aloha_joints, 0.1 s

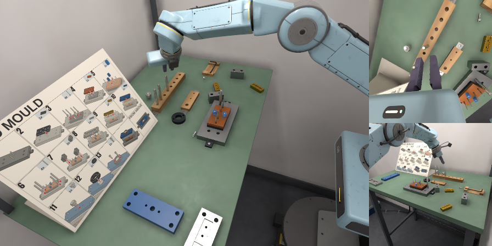R joints 1 56 11 47 -55 76 -137, 799 -34 143, 30 -34 -89, -76 -65 0, 15. Torso joints 516. Camera 440 576 570, 33 -62 -71, -91 -41 -6
[0.022, 0.976, 0.189, 0.812, -0.960, 1.322, -2.393, 0.21, 0.516]

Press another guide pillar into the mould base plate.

[0.041, 1.047, 0.206, 0.782, -0.956, 1.224, -2.415, 0.21, 0.516]
